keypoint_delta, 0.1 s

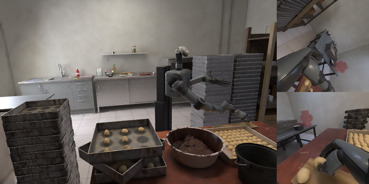R 977 645 1437, 65 75 13, 28 -7 -96, 23, tips 17 25 124, 25 65 125, 6 66 124, -13 41 64. L 908 337 1728, 43 -2 -90, -84 -37 -40, 96, tips 17 13 122, 29 -106 123, 6 -107 125, -18 -107 121. Base. Camera 722, -1 23 97, 100 4 0

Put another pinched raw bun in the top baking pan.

R480492486505498492501498500t500502500i500499500m500498499r500500500 L500500500 B500500500
